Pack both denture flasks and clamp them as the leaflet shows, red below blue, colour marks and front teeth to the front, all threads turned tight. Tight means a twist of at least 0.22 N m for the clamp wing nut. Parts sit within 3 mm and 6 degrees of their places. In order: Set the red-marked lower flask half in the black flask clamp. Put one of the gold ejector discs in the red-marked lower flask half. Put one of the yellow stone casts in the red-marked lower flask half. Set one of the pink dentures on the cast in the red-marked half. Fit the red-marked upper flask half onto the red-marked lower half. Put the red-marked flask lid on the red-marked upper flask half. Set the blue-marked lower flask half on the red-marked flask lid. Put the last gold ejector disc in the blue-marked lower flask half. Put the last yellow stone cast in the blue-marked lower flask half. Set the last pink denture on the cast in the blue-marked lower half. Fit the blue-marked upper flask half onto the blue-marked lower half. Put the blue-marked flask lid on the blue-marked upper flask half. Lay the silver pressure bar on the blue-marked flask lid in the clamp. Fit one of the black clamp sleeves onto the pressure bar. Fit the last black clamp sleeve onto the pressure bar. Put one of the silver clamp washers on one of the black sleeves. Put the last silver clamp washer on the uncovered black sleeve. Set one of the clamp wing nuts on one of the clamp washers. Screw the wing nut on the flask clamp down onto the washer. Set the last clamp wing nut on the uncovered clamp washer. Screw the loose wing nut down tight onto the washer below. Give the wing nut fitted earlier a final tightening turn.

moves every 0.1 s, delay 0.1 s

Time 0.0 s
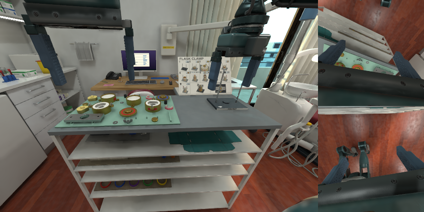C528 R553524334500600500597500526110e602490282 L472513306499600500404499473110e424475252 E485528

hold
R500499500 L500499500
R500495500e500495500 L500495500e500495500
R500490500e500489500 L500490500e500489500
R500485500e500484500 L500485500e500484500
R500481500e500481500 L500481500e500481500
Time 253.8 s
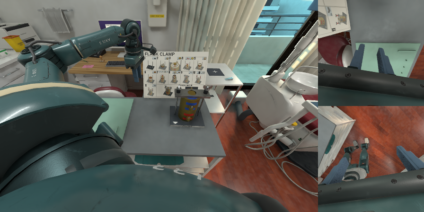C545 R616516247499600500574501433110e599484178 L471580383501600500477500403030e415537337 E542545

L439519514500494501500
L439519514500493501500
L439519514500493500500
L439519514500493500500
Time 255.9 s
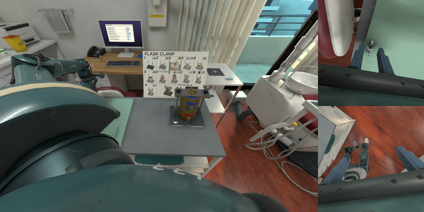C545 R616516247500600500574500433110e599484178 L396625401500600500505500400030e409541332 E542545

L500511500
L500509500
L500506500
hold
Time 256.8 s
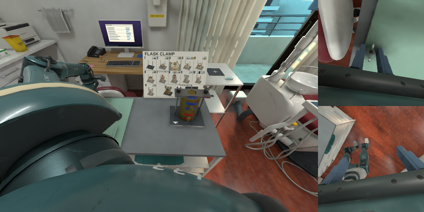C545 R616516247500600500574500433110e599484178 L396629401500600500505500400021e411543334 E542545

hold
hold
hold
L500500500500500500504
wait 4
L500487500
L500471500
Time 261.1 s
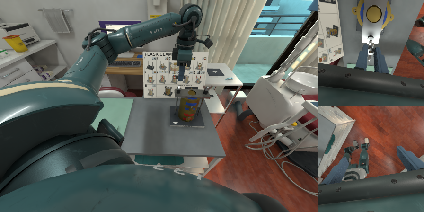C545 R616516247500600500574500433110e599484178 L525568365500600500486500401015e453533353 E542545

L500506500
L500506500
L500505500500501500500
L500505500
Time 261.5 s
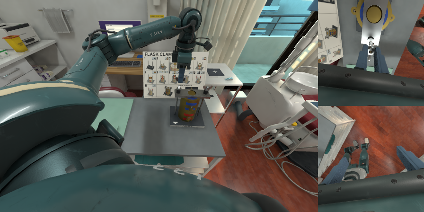C545 R616516247500600500574500433110e599484178 L525570365500600500486500401015e453534353 E542545

L500505500
L500506500
L500506500
L500505500
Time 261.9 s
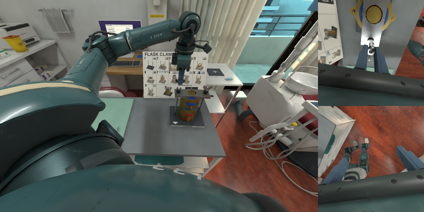C545 R616516247500600500574500433110e599484178 L525573365500600500486500401015e453535353 E542545

L500505500
L500505500
L500506500
L500506500e499499500
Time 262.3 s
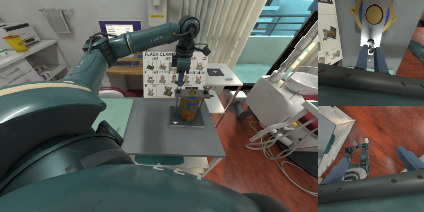C545 R616516247500600500574500433110e599484178 L525575365500600500486500401015e452536353 E542545

L500505500e499499500
L500505500
L500506500
L500504500
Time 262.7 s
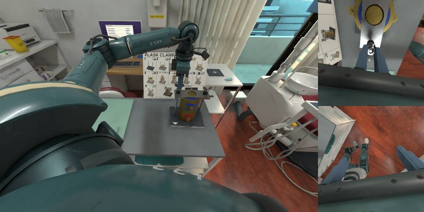C545 R616517247500600500574500433110e599484177 L525579365500600500486500401015e452537353 E542545

hold
hold
L500501500500521500500
L500501500500543500500
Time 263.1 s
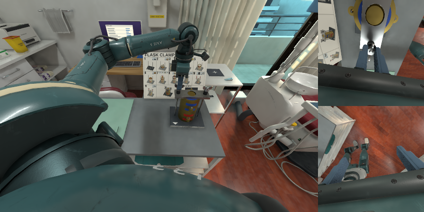C545 R616517247500600500574500433110e599484177 L525579365500600500486500401015e452537353 E542545

L500501500500551500500
L500501500500552500500
L500501500500552500500
L500501501500553500500
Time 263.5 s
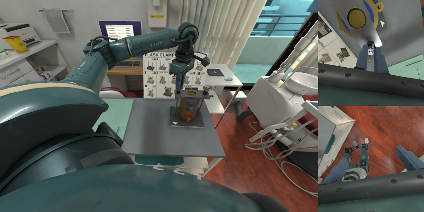C545 R616517247500600500574500433110e599484177 L525580365500600500425500434015e452538353 E542545

L501501501500552499500
L501501501500549499531
L501501501500530500500
L501501501500511500500
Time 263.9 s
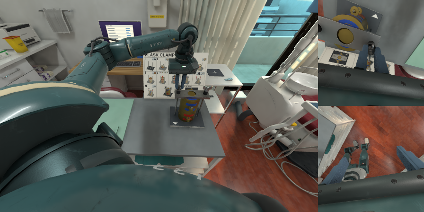C545 R616517247500600500574500433110e599484178 L525580365500600500400500505015e452538353 E542545

hold
hold
L500500500
L501500502500498500500e500497501
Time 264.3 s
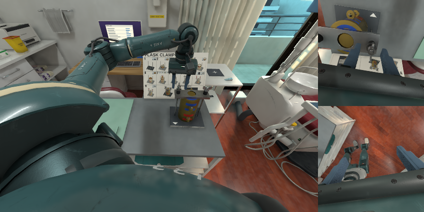C545 R616517247500600500574500433110e599484177 L525580365500600500401500515046e452538353 E542545

L506500509500491500500e507497501
L512499516500485500500e514497500
L514500517500482500500
L514499514500481500500
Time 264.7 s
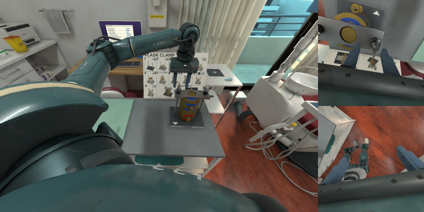C545 R616517247500600500574500433110e599484177 L528580369500600500400500502046e455537353 E542545

L513499508500481500500
L514500502501481500500
L514500496501481500500
L512500491500481499500
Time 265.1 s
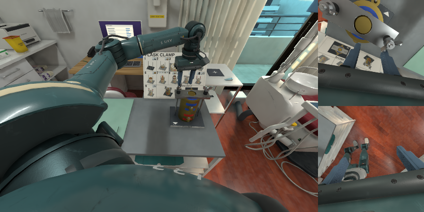C545 R616517247500600500574500433110e599484177 L533580373499600500404499474047e462537354 E542545

L507500487500481499500
L503500485500481500500
L498500486500481500500
L493500488500481500500
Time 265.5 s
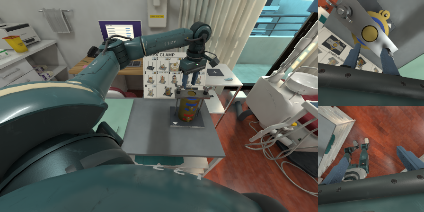C545 R616517247500600500574500433110e599484177 L536580368500600500415500447046e464537354 E542545

L486500493500481500500
L482500497499481500500
L480500503499481500500
L478500508500481500500
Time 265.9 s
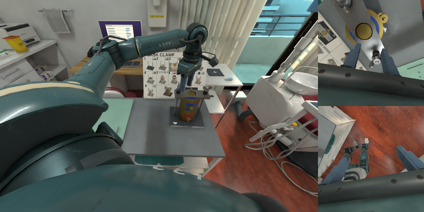C545 R616517247500600500574500433110e599484177 L531580365500600500434500425046e458538353 E542545

L479500512500481501500
L480501515500482501500
L485501517500482500500
L491500517500481500500
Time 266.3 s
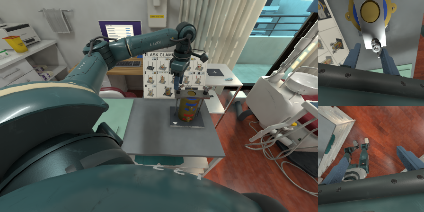C545 R616517247500600500574501433110e599484178 L523580369500600500458500409046e450538353 E542545

L499500515500481500500
L504500514500481500500
L510500511500481500500
L514500507500482500500
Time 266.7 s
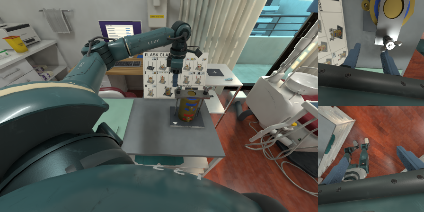C545 R616517247500600500574500433110e599484178 L521580376500600500486500401047e451538353 E542545

L515500501500482500500
L515500496500481500500e512497502
L512500492500481500500e508497501
L508500488500481500500e503499500
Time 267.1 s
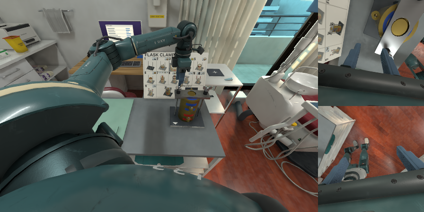C545 R616517247500600500574500433110e599484177 L527580377500600500514500401046e457538353 E542545

L502501485500481500500e497501500
L496500483500482500500
L489500482500481500500
L484500483500481500500
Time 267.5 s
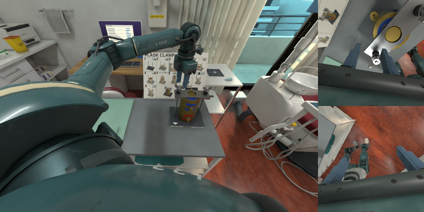C545 R616518247500600500574500433110e599484177 L528580371500600500542500409046e456538353 E542545

L481500486499481500500
L479500488499481500500
L479500493499481501500
L481500499500481501500
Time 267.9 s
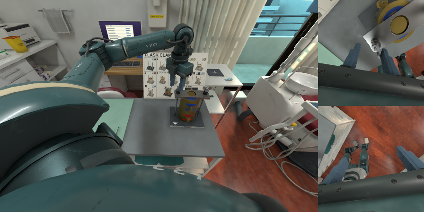C545 R616517247499600500574501433110e599484177 L520580365500600500566500425046e447538352 E542545

L485500505500482500500
L488500510500482500500
L494500514500481500500
L499501515500481500500
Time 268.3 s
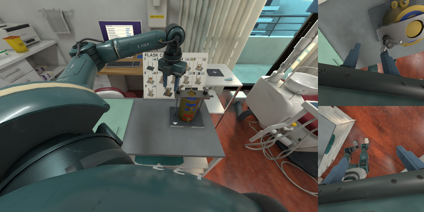C545 R616518247500600500574501433110e599484177 L514580366500600500584500446047e441539351 E542545

L505501515500481500500
L509500513500481501500
L512500508500481500500
L514500502500481500500
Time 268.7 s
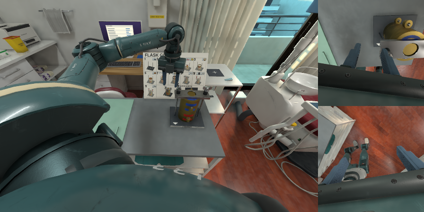C545 R616517247500600500574500433110e599484177 L515580372500600500596500473046e444539352 E542545

L514500496500481500500
L514500490501481500500e509497502
L513500483500481500500e506497502
L510500478500481500500
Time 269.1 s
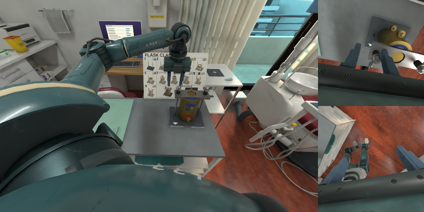C545 R616517247500600500574500433110e599484177 L521581371500600500600500502046e449538352 E542545

L505500476500482500500
L503500477500483500500
L501500485500489500500
hold
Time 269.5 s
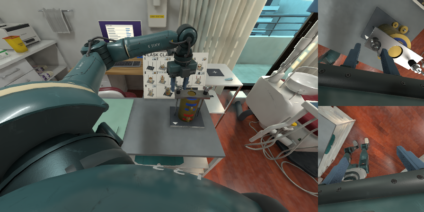C545 R616517247500600500574500433110e599484177 L524580361500600500596500529046e450538353 E542545

hold
hold
hold
hold
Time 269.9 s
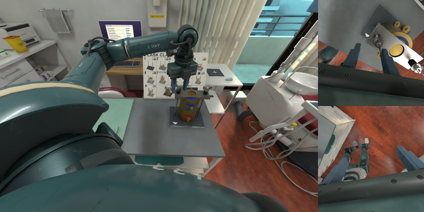C545 R616517247500600500574500433110e599484177 L524580360500600500595500532046e450538353 E542545

L499500501
hold
hold
L499500500
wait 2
L496501493500492500500
L492501487500484500500
L489500488499481500500
